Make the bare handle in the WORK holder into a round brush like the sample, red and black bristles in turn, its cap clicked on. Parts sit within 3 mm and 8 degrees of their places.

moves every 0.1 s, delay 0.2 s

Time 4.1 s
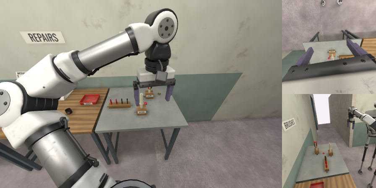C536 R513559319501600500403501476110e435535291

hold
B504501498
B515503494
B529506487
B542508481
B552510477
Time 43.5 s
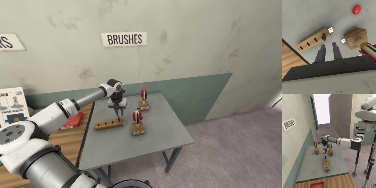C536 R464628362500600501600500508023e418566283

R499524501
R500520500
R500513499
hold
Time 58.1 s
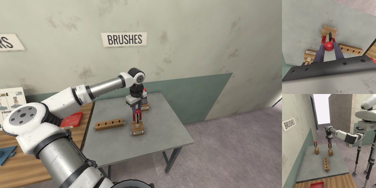C536 R496605350500600500424500435030e426555293

hold
hold
hold
R500502500
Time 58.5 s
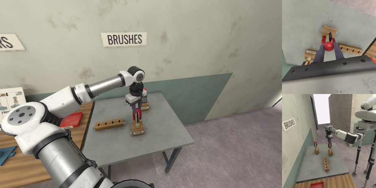C536 R496604350500600500424500435030e426554292

R500504500
R500505500
R500503500
hold
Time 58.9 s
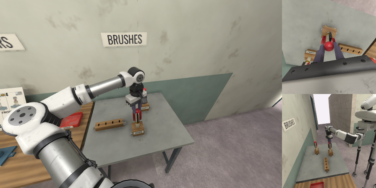C536 R496605350500600500424500435030e426555293

hold
R500500500500500500528
hold
hold
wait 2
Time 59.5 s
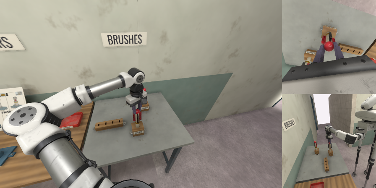C536 R496605350500600500424500435037e426555293

hold
R500498500
R500491500
R500482499
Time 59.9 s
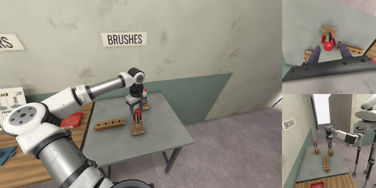C536 R496605350500600500424500435058e426555293

R501472497
R501466495
R501463494
R502466493
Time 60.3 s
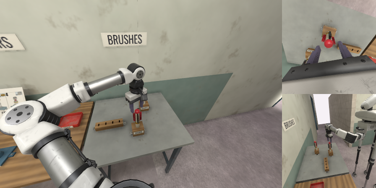C536 R496596349500600500424501435058e428550292

R502473494
R501481495
R500490497
hold
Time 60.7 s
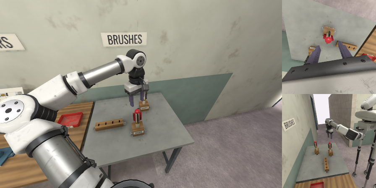C536 R497583346500600500424500435058e429545290

hold
hold
hold
hold
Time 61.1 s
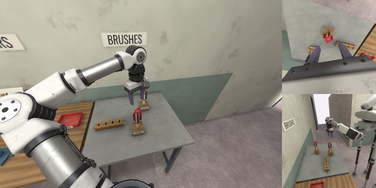C536 R497581346500600500424500435058e429544290

hold
hold
hold
hold
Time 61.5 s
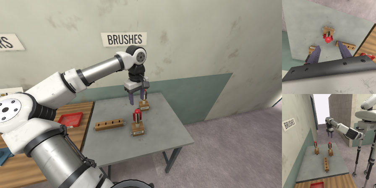C536 R497582346500600500424500435058e429544290

hold
hold
hold
hold
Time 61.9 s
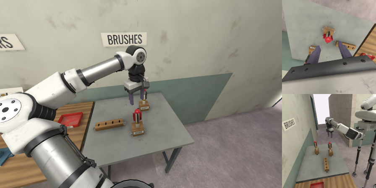C536 R497582346500600500424500435058e429544290

done
